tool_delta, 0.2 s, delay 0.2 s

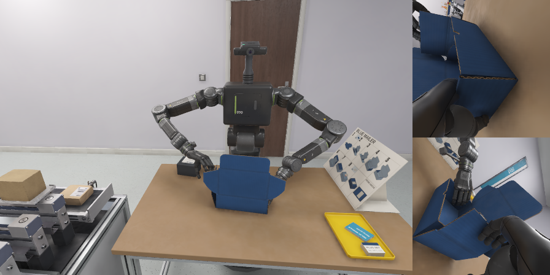R -20 593 970, 18 87 -45, 85 -37 -37, 58, tips 15 10 124, 21 83 125, 4 83 125, -13 84 122, -27 86 109. L 277 703 886, -11 80 -59, 99 4 -13, 4, tips 16 -46 123, 21 -64 124, 3 -65 124, -13 -66 121, -27 -67 109. Base. Camera 727, -1 37 93, 100 3 0

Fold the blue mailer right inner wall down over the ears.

R508550521497490480500t500500500i500500500m500500500r500500500l500500500 L505501506499498500496t503473486i500508498m500506498r501503499l500501500 B500500500
